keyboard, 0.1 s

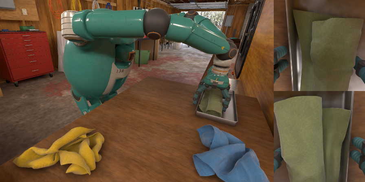R 337 316 580, -3 100 2, -87 -3 49, 101, tips 0 -60 146, 12 59 148, -12 58 148. L 403 313 697, -1 100 1, 87 2 -49, 98, tips 0 57 146, 12 -58 148, -12 -58 148. Base. Camera 1138, 1 41 91, 100 -3 0

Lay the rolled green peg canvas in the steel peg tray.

R> a1 w1 x42 thumb 0 4 -1 index 0 -4 0 middle 0 -4 0 L> a1 w1 x7 thumb 0 -9 1 index 0 8 1 middle 0 8 1
